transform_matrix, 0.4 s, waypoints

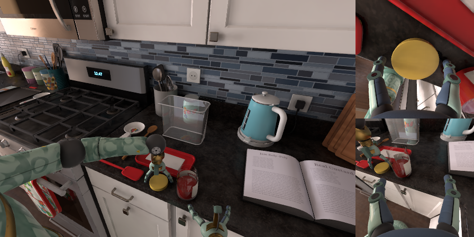R 348 -220 1035, 86 36 -35, 39 -92 0, 83, tips 0 -50 96, 0 49 97. L 445 -5 926, 0 0 -100, 43 -90 0, 83, tips 0 49 97, 0 -48 97. Camera 64 -265 1465, 78 37 -51, 43 -90 0
right matrix: 0.320 0.387 0.865 0.348 0.134 -0.922 0.363 -0.220 0.938 0.000 -0.347 1.035; gripper: 0.083; thumb: 0.000 -0.050 0.096; index: 0.000 0.049 0.097
left matrix: 0.904 0.427 -0.004 0.445 0.427 -0.904 -0.001 -0.005 -0.004 -0.001 -1.000 0.926; gripper: 0.083; thumb: 0.000 0.049 0.097; index: 0.000 -0.048 0.097

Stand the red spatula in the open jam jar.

right matrix: 0.320 0.387 0.865 0.348 0.135 -0.922 0.362 -0.220 0.938 0.000 -0.347 1.035
left matrix: 0.856 0.517 -0.014 0.444 0.517 -0.856 -0.029 0.014 -0.027 0.017 -0.999 0.974; gripper: 0.048; thumb: 0.000 0.029 0.086; index: 0.000 -0.027 0.085
